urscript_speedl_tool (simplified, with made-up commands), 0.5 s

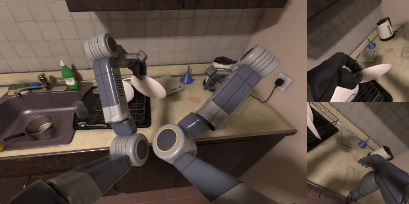R 243 369 441, 0 100 0, -6 0 100, 96, tips 15 -12 123, 21 106 124, 4 106 125, -13 107 122, -28 104 102. L -51 319 512, 18 97 17, -34 23 -91, 0, tips 14 -40 122, 25 -51 125, 5 -54 125, -10 -43 56, -22 -42 51. Camera 1558, 0 67 74, 100 0 0

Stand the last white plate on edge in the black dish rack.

right: speedl(in_tool([0.001, 0.000, 0.000, 0.00, 0.00, 0.00]), a=5)
right: rq_move(0)
right: set_thumb([0.000, 0.000, 0.000])
right: set_index([0.000, 0.000, 0.000])
right: set_middle([0.000, 0.000, 0.000])
right: set_ring([0.000, 0.000, 0.000])
right: set_little([0.000, 0.000, 0.000])
left: speedl(in_tool([-0.211, 0.005, -0.022, -0.39, -0.18, -0.55]), a=5)
left: rq_move(255)
left: set_thumb([0.000, 0.000, 0.000])
left: set_index([0.000, 0.002, -0.001])
left: set_middle([0.000, -0.003, 0.002])
left: set_ring([0.000, 0.000, 0.000])
left: set_little([0.000, 0.000, 0.000])
